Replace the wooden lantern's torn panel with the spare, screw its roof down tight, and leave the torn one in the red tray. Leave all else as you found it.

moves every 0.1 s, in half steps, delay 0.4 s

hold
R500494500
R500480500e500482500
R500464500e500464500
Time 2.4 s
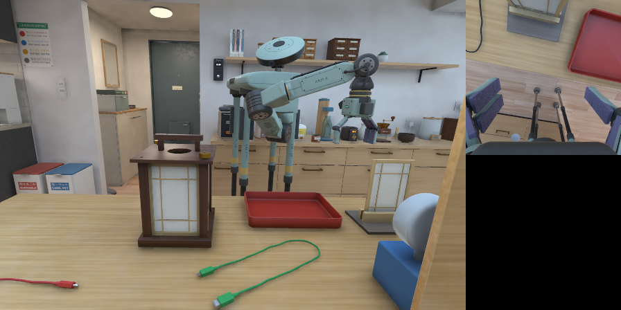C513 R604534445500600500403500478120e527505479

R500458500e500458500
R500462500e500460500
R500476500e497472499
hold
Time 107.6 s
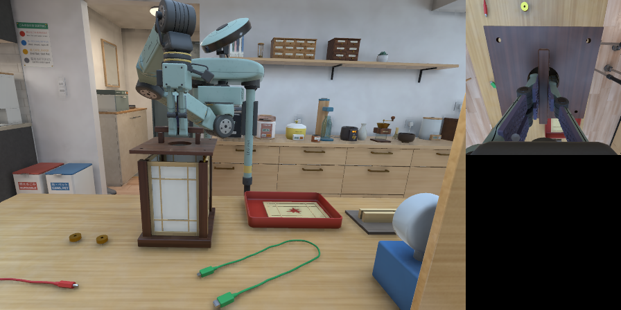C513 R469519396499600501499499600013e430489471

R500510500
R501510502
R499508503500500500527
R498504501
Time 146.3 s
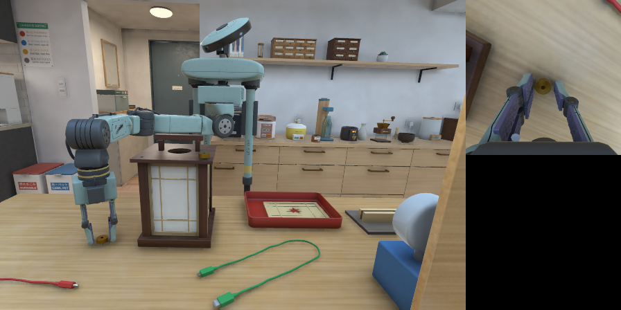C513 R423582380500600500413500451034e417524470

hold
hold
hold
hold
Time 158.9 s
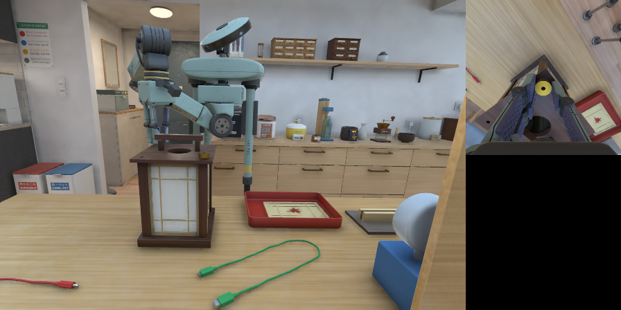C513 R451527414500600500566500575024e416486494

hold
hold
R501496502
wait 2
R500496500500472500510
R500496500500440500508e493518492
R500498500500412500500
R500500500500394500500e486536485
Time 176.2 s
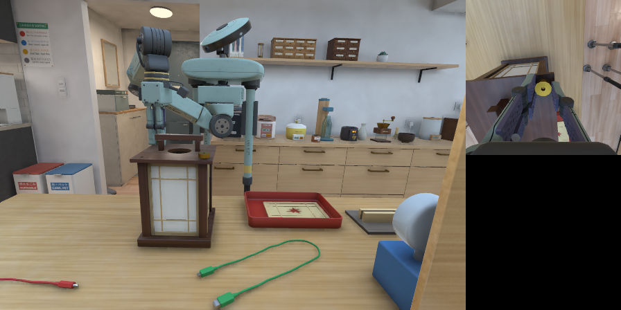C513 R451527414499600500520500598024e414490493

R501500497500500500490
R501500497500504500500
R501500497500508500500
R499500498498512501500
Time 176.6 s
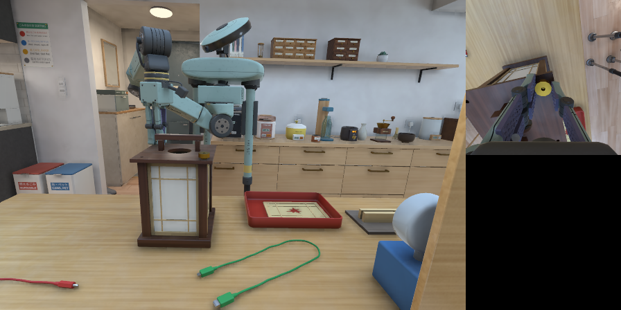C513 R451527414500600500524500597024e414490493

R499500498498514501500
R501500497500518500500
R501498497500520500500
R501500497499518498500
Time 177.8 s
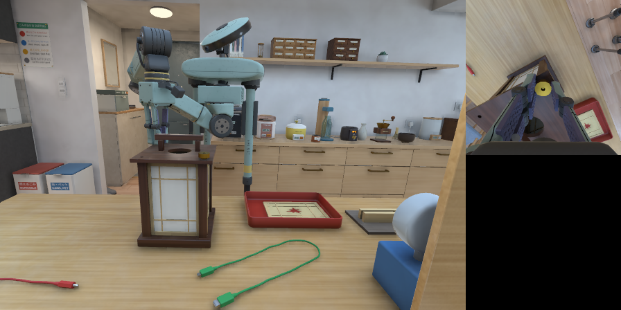C513 R451527414499600500550500587024e415487494

hold
hold
R500500500500498500516
hold
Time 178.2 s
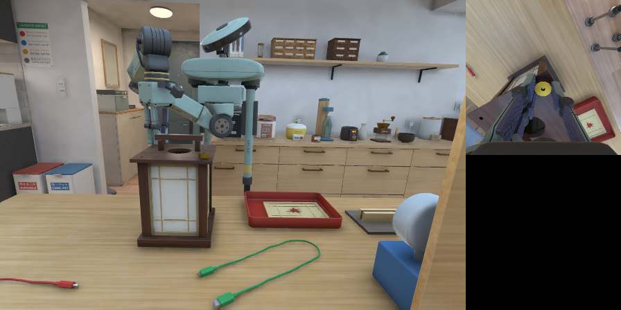C513 R451527414499600500551500586024e415487494

hold
R500500500
hold
hold
R500498500
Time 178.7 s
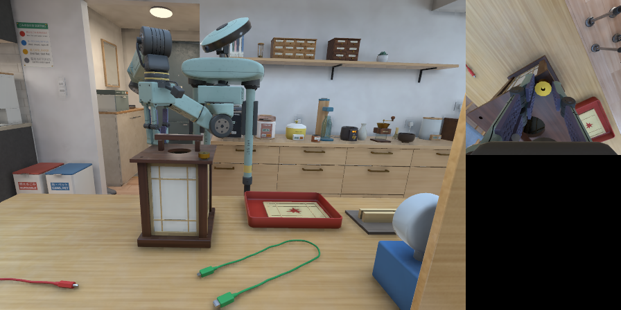C513 R451527414499600500550500587035e415487494

R500490500
R501478502
R503462505
R505448516500500500520
R510442538
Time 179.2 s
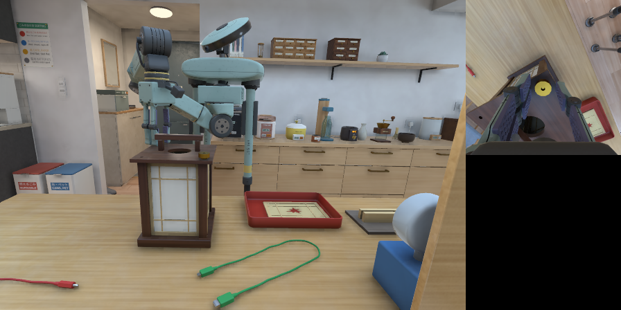C513 R451527414499600500550500587040e415487494

R518442559
R521452564e492492535
R519466561e487504526
R512480544
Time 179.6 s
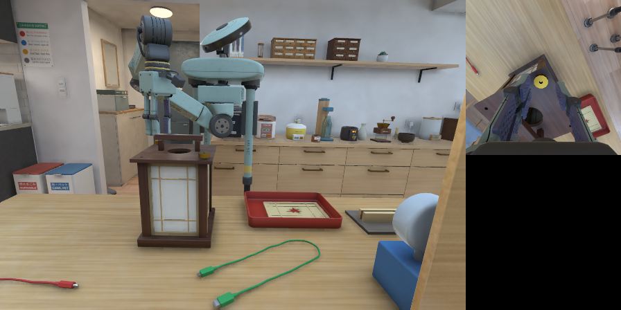C513 R452518417500600500550500587044e417483496

R506488526
R504494511
R502500503
hold
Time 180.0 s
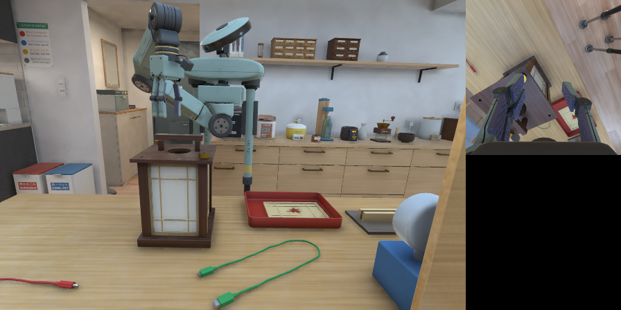C513 R455508430499600499550501587060e415482503

hold
hold
hold
hold
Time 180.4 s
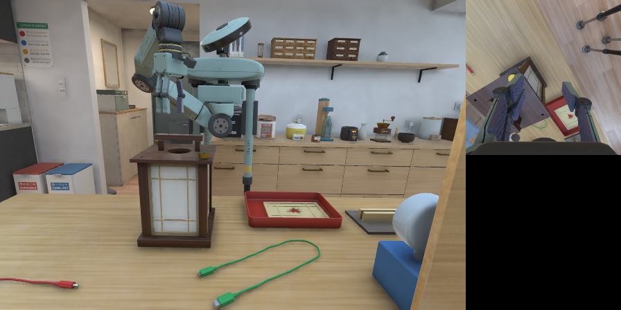C513 R456507432499600500550500587060e415482504

hold
hold
hold
hold
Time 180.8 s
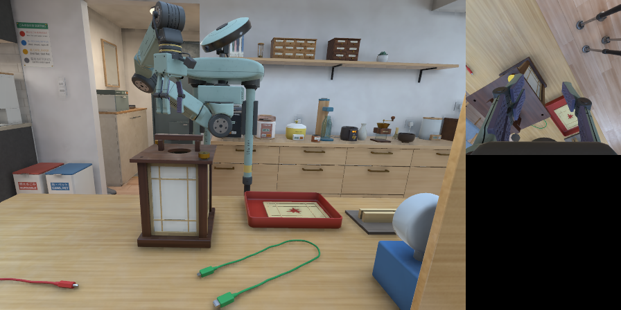C513 R456507432499600500550500587060e415482504

hold
hold
hold
hold
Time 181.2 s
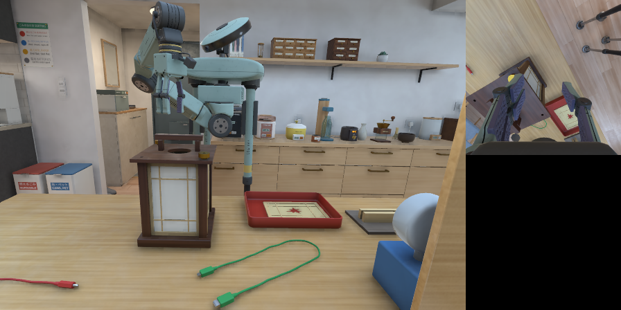C513 R456507432499600500550500587060e415482504

done
